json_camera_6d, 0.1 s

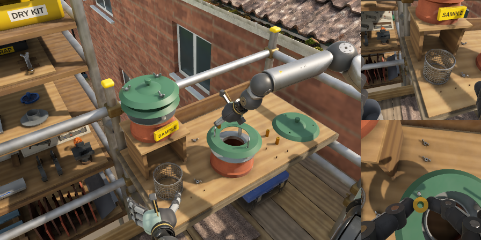R 167 5 1200, -34 34 88, 74 -48 47, 11, tips 0 -16 144, 23 80 145, 0 13 146, -23 78 145. L -79 252 879, -21 -24 95, 97 -19 17, 126, tips 0 76 145, 23 -74 147, 0 -74 147, -23 -74 147. Base. Camera 1052, -4 -77 -63
{"right": {"position": [0.167, 0.005, 1.200], "rotation": [-0.582, -0.809, 0.084, 0.739, -0.483, 0.470], "gripper": 0.011, "thumb": [0.000, -0.016, 0.144], "index": [0.023, 0.080, 0.145], "middle": [0.000, 0.013, 0.146], "ring": [-0.023, 0.078, 0.145]}, "left": {"position": [-0.079, 0.252, 0.879], "rotation": [-0.133, -0.952, -0.276, 0.968, -0.185, 0.171], "gripper": 0.126, "thumb": [0.000, 0.076, 0.145], "index": [0.023, -0.074, 0.147], "middle": [0.000, -0.074, 0.147], "ring": [-0.023, -0.074, 0.147]}, "base": [0.000, 0.000, 0.000]}

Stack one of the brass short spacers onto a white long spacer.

{"right": {"position": [0.164, 0.003, 1.204], "rotation": [-0.582, -0.809, 0.080, 0.739, -0.485, 0.468], "gripper": 0.000, "thumb": [0.000, -0.006, 0.140], "index": [0.023, 0.079, 0.145], "middle": [0.000, -0.002, 0.140], "ring": [-0.023, 0.078, 0.145]}, "left": {"position": [-0.079, 0.252, 0.879], "rotation": [-0.134, -0.952, -0.276, 0.968, -0.186, 0.171], "gripper": 0.126, "thumb": [0.000, 0.076, 0.145], "index": [0.023, -0.074, 0.147], "middle": [0.000, -0.074, 0.147], "ring": [-0.023, -0.074, 0.147]}, "base": [0.000, 0.000, 0.000]}
